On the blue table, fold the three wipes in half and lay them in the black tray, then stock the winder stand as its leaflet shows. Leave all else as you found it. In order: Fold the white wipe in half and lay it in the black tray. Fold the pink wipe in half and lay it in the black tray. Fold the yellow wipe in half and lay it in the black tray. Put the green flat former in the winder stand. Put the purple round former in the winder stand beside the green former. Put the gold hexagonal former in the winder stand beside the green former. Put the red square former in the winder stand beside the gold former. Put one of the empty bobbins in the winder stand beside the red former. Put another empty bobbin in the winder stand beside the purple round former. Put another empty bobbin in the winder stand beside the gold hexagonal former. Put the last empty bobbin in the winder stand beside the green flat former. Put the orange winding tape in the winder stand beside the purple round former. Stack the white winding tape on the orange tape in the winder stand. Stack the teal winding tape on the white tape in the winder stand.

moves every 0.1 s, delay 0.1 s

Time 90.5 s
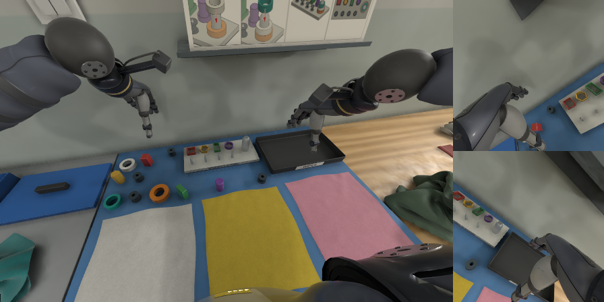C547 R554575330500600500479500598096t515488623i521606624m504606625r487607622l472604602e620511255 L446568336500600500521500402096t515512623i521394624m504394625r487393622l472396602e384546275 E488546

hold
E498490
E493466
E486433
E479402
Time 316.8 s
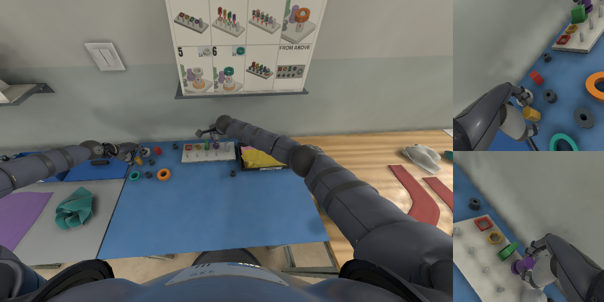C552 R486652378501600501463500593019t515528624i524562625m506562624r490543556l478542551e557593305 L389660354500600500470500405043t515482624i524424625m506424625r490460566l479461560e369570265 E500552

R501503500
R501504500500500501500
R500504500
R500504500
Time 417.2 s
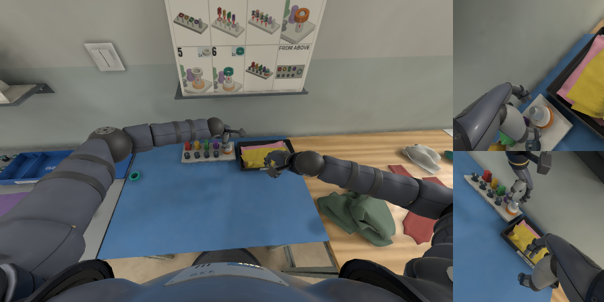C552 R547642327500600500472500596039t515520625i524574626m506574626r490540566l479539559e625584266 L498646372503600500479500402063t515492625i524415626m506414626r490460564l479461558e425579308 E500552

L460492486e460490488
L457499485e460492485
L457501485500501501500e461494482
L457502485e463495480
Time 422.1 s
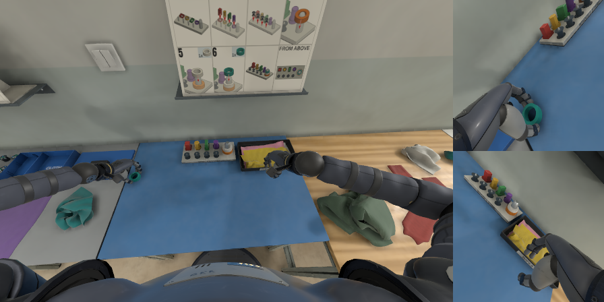C552 R547642327500600500472500596039t515520625i524574626m506574626r490540566l479539559e625584266 L390665334500600500475500403041t515484625i524429626m506428626r490460566l478461559e364565253 E500552

Lt501485497i499505498m500505497r500500497l501500497
Lt501484497i499507499m500507498
Li499508499m500508498r500500497
Lr500500497l500500498
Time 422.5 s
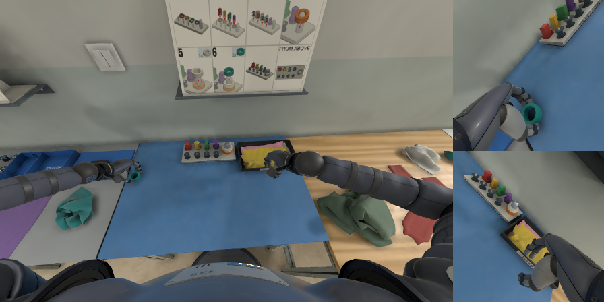C552 R547642327500600500472500596039t515520625i524574626m506574626r490540566l479539559e625584266 L390665334500600500475500403039t515482624i524428625m506428625r490460563l479460557e364565253 E500552

Li499509498l500500498
Lr500500497l500500498
Lr500500497l500499498
hold
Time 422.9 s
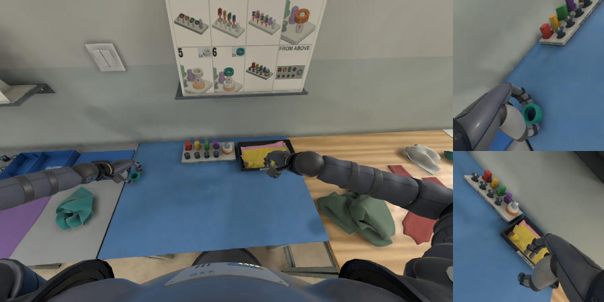C552 R547642327500600500472500596039t515520625i524574626m506574626r490540566l479539559e625584266 L390665334500600500475500403039t515482624i524429625m506429625r490460560l479460554e364565253 E500552

Lt501484498i499507499r500499498l500499498
L500498500
L500489500
L503479500i499508498r499499499l500499498
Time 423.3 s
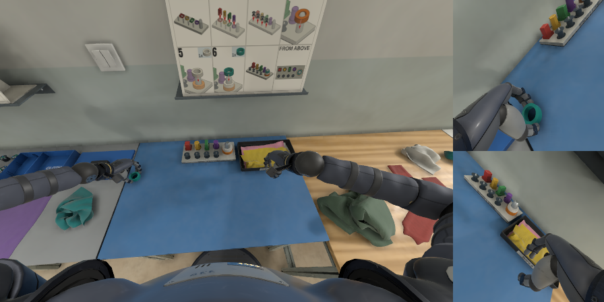C552 R547642327500600500472500596039t515520625i524574626m506574626r490540566l479539559e625584266 L390664333500600500475500403039t515482625i524429626m506428625r491459558l479459552e364565252 E500552

L515474504
L527474508
R501500500 L535475511t501484497r500499499
L538477511
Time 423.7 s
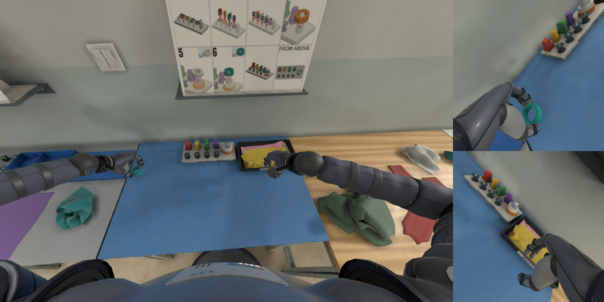C552 R547642327500600500472500596039t515520625i524574626m506574626r490540566l479539559e625584266 L398653336500600500475500403039t515482625i524429625m506428625r490458557l478458551e363563250 E500552

L540484513e505501519
L541490514e508502526
L542494515
L543496515
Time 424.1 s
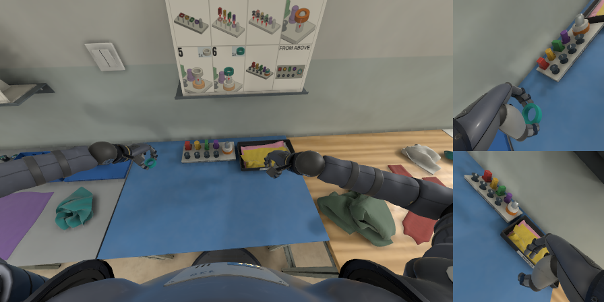C552 R547642327500600500472500596039t515520625i524574626m506574626r490540566l479539559e625584266 L416646342500600500475500403039t515482625i524429625m506428625r490458556l478458551e366563258 E500552

L543496515
L543496515
L543496515
L543496516e522504533
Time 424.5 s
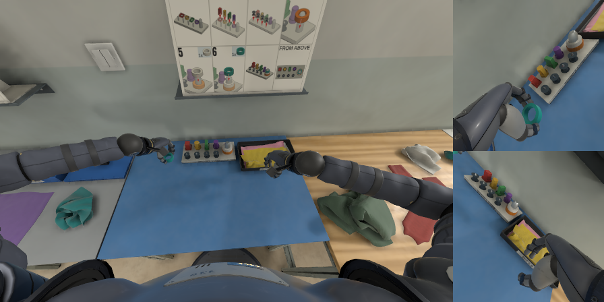C552 R547642327500600500472500596039t515520625i524574626m506574626r490540566l479539559e625584266 L435645348500600500475500403039t515482625i524429625m506428625r490458556l478458551e372567272 E500552

L543496516
L543495515
L542496514
L543496515
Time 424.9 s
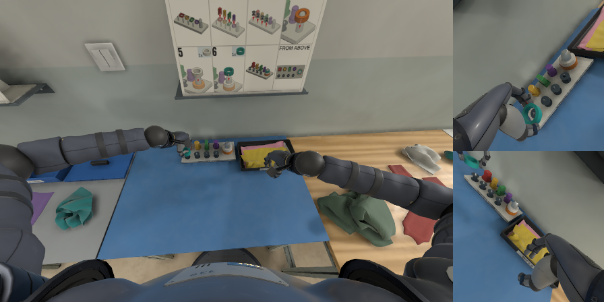C552 R547642327500600500472500596039t515520625i524574626m506574626r490540566l479539559e625584266 L455643355500600500475500403039t515482625i524429625m506428625r490458556l478458551e383570286 E500552

L543496515e532504527
L543496515501500499500e533502525
L542496515
L542496515
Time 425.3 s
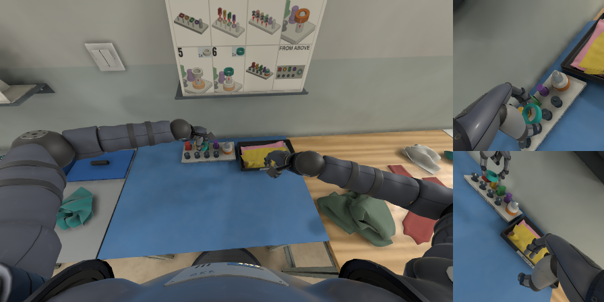C552 R547642327500600500472500596039t515520625i524574626m506574626r490540566l479539559e625584266 L474641362500600500475500403039t515482625i524429625m506428625r490458556l478458551e397572298 E500552

L543497516
L542499516e540502518
L539501515e539501515
L533502513
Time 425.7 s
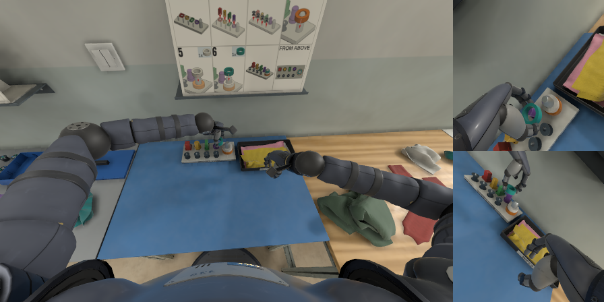C552 R547642327500600500472500596039t515520625i524574626m506574626r490540566l479539559e625584266 L493640369501600500475500403039t515482625i524429625m506428625r490458556l478458551e414573307 E500552

L522506508
L512508503
L504505501
L501502500
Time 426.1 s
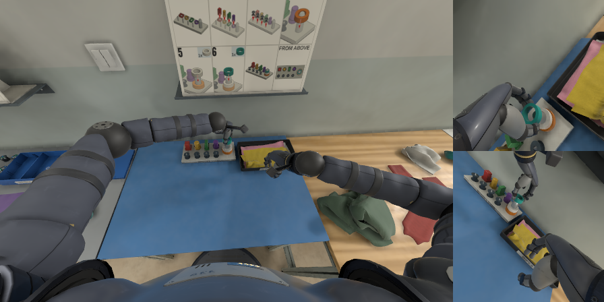C552 R547642327500600500472500596039t515520625i524574626m506574626r490540566l479539559e625584266 L501643372501600500475500403039t515482625i524429625m506428625r490458556l478458551e426576310 E500552

hold
hold
hold
hold
L500501500499500500500
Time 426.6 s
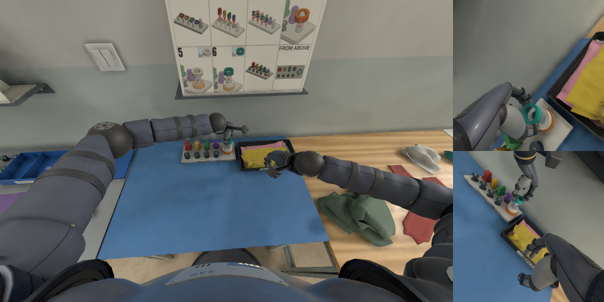C552 R547642327500600500472500596039t515520625i524574626m506574626r490540566l479539559e625584266 L502643372501600501475501403039t515482625i524429625m506428625r490458556l478458551e426576310 E500552

L500503500
L500504499499500501500
L500505499499500501500
L500505500
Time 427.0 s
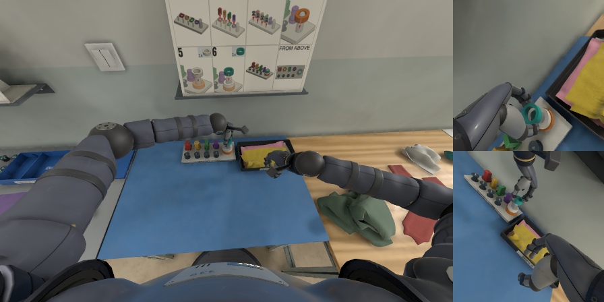C552 R547642327500600500472500596039t515520625i524574626m506574626r490540566l479539559e625584266 L502645372500600499475499403039t515482625i524429625m506428625r490458556l478458551e427576310 E500552

L500505500
L500504500
L500504499
L500505499
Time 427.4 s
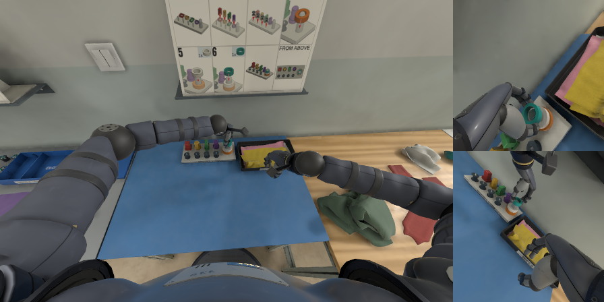C552 R547642327500600500472500596039t515520625i524574626m506574626r490540566l479539559e625584266 L501647372500600499475499403039t515482625i524429625m506428625r490458556l478458551e427578309 E500552

L500505500
L500505500
L500505500
L500504500
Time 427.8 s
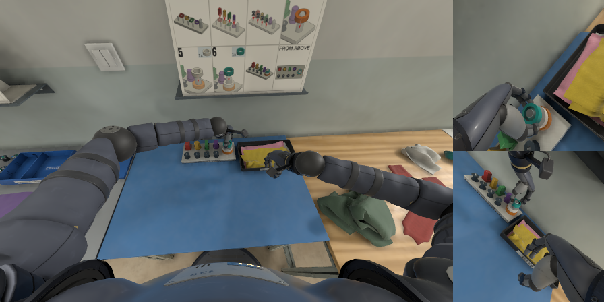C552 R547642327500600500472500596039t515520625i524574626m506574626r490540566l479539559e625584266 L502649372500600499475499403039t515482625i524429625m506428625r490458556l478458551e428579309 E500552

L500504500
L500505500
L500505500
L500504499
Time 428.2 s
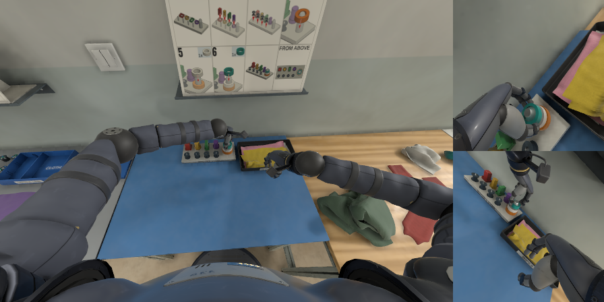C552 R547642327500600500472500596039t515520625i524574626m506574626r490540566l479539559e625584266 L502651372500600499475499403039t515482625i524429625m506428625r490458556l478458551e428580309 E500552

L499503499
L499502500
L500501500
hold
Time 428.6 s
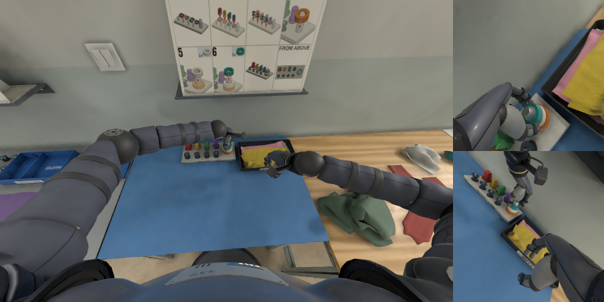C552 R547642327500600500472500596039t515520625i524574626m506574626r490540566l479539559e625584266 L501653372500600499475499403039t515482625i524429625m506428625r490458556l478458551e429581309 E500552

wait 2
Lt501492499i500504499m500504499
Lt500499500i500500501m500501500
Lt500501500i500498500m500498500
Lt500502500i500497500m500497500
Lt500503500i500496500m500496500
Lt500507500i500491500m500492500r500501502l500501501
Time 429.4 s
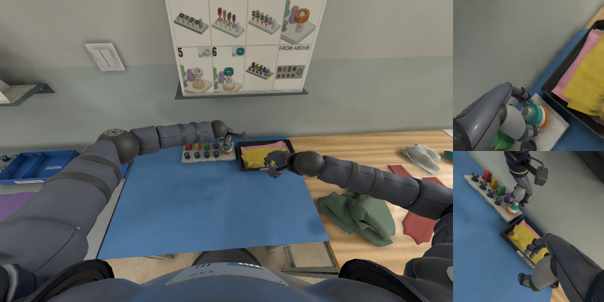C552 R547642327500600500472500596039t515520625i524574626m506574626r490540566l479539559e625584266 L502653372500600499475499403043t515485625i524427626m506426626r490458556l478458551e429581309 E500552

Lt500507500i500490500m500490500r500503503l501502505
L500500500t500505500r500502506l500501504
Lt500501500r500501504l501502504
Lr500500503l500501504
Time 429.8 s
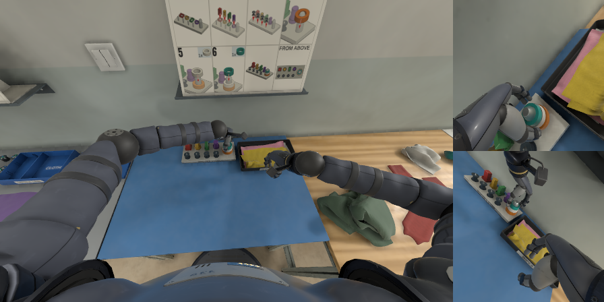C552 R547642327500600500472500596039t515520625i524574626m506574626r490540566l479539559e625584266 L502653372500600499475499403060t515491625i524417626m506416626r490460561l478460555e429581309 E500552

L500495500r500500502l501501504
L500486500r500500502e496490502
L496477497r500500502e491485503
L489473492r500500502l500500501e481484500
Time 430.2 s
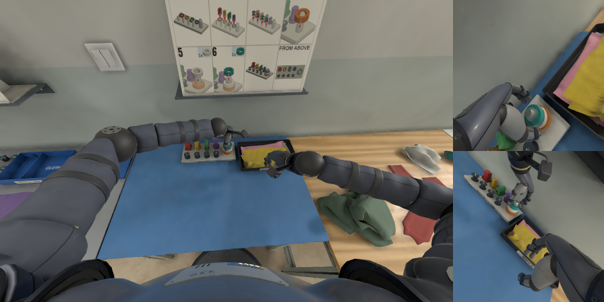C552 R547642327500600500472500596039t515520625i524574626m506574626r490540566l479539559e625584266 L501649372500600499475499403060t515491625i524416626m506416626r490460564l479461559e428579309 E500552

L482473487r500500502e473484497
L477476483500501500500
L473482480499502500500t500509500i499491500m500491500
L470489478499503500500t500513500i499487500m500488500
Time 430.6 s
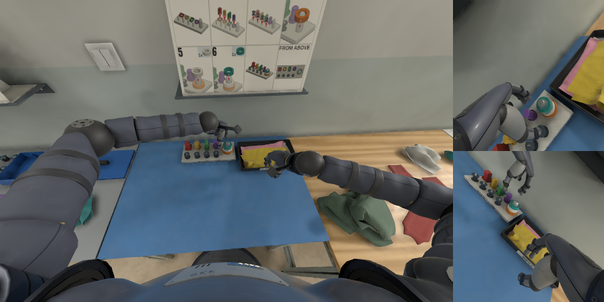C552 R547642327500600500472500596039t515520625i524574626m506574626r490540566l479539559e625584266 L493637366500600499474499403060t515491625i524416626m506415626r490460566l479461559e417572308 E500552

L469493477500504500500
L469493478500504500500
L468493478499504500500e465490480
L468494477499504500500e466489478
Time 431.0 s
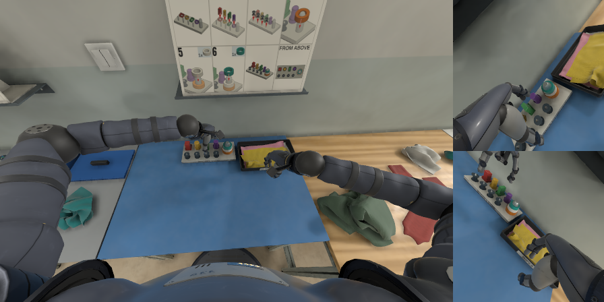C552 R547642327500600500472500596039t515520625i524574626m506574626r490540566l479539559e625584266 L479634356500600500469500405085t515504625i523404626m506404626r490460566l479461559e401570301 E500552

L469494477500504500500
L469494477500504500500
L469493478500505500500
L469493478500505500500
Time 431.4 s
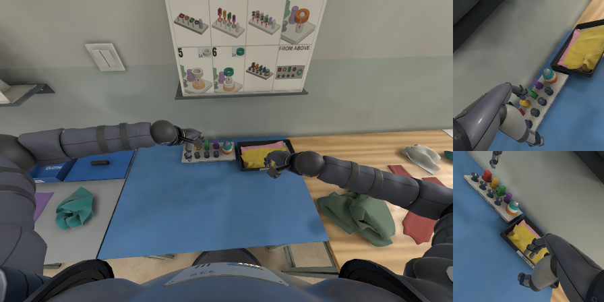C552 R547642327500600500472500596039t515520625i524574626m506574626r490540566l479539559e625584266 L465631346500600500463500407085t515504625i523403626m506404626r490460566l479461559e386566290 E500552

L470494478499504500500
L472495480499503500500
L478495484500503500500
L485497489
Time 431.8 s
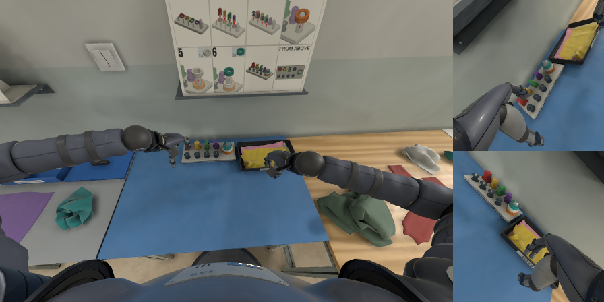C552 R547642327500600500472500596039t515520625i524574626m506574626r490540566l479539559e625584266 L452629337500600500457500409085t515504625i523403626m506404626r490460566l479461559e374563276 E500552

L491498494
hold
hold
hold
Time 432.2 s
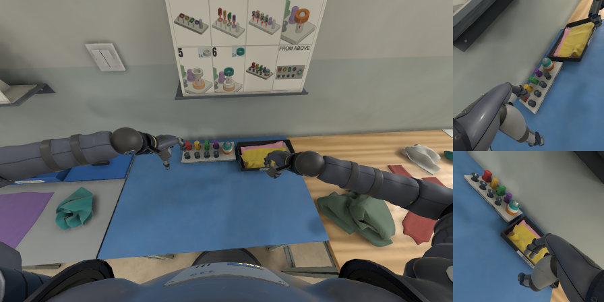C552 R547642327500600500472500596039t515520625i524574626m506574626r490540566l479539559e625584266 L449628334500600500456500410085t515504625i523403626m506404626r490460566l479461559e371562270 E500552

hold
R507496499t500492500i500507500m500508500
R515491498t500484500i500516500m500516500
R523486497t500478500i500521500m500522500 L500500499
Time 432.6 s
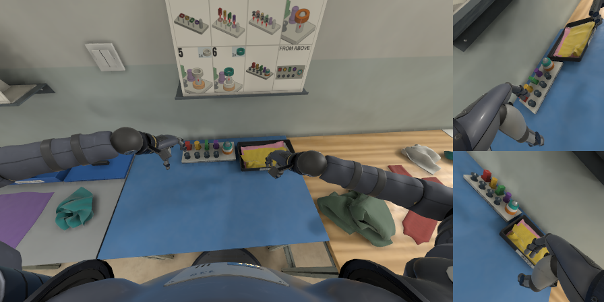C552 R550641327501600500472500596047t515516625i524578626m506578626r490540566l479539559e626583265 L449628334500600500457500410085t515504625i523403626m506404626r490460566l479461559e371562270 E500552

R528483496i500516499
R530482495
R530482495
R528483496
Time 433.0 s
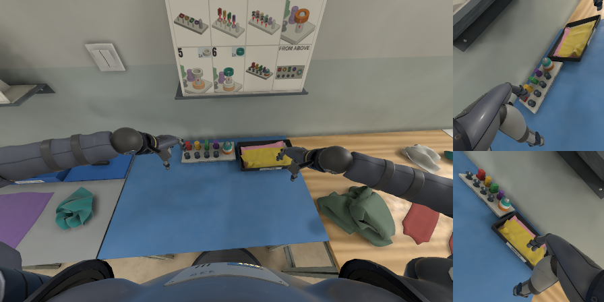C552 R562633325500600500472500596085t515497625i524597625m506597626r490540566l479539559e633574256 L449628334500600500456500410085t515504625i523403626m506404626r490460566l479461559e371562270 E500552

R524486497
R518489498500500501500
R512493498
R506497499
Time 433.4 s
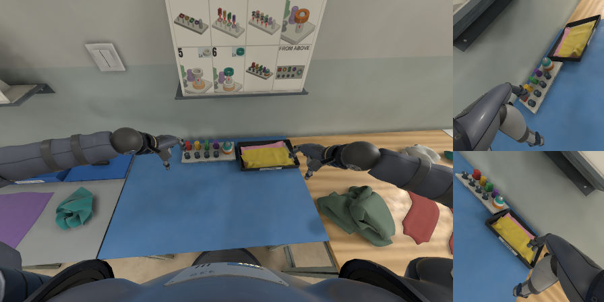C552 R571627324500600500472500596086t515496625i524597625m506597626r490540566l479539559e637565247 L449628334500600500457500410085t515504625i523403626m506404626r490460566l479461559e371562270 E500552

hold
hold
R500500500 L500500500500501500500
hold
hold
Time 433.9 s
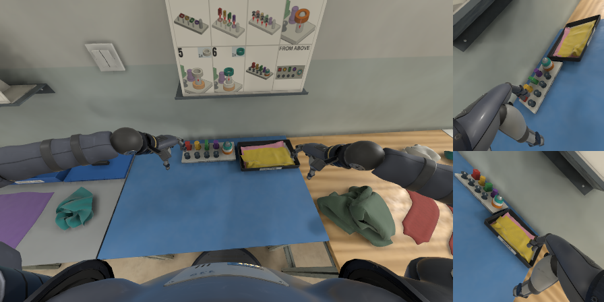C552 R572627324500600500472500596086t515496625i524597625m506597626r490540566l479539559e637564245 L449628334500600500456500410085t515504625i523403626m506404626r490460566l479461559e371562270 E500552

hold
hold
hold
hold
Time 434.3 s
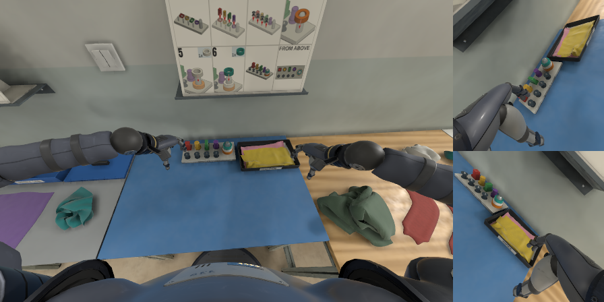C552 R572627324500600500472500596086t515496625i524597625m506597626r490540566l479539559e637564245 L449628334500600500456500410085t515504625i523403626m506404626r490460566l479461559e371562270 E500552

hold
hold
hold
hold
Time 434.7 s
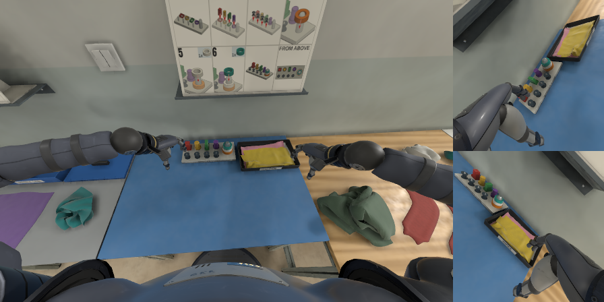C552 R572627324500600500472500596086t515496625i524597625m506597626r490540566l479539559e637564245 L449628334500600500456500410085t515504625i523403626m506404626r490460566l479461559e371562270 E500552

done
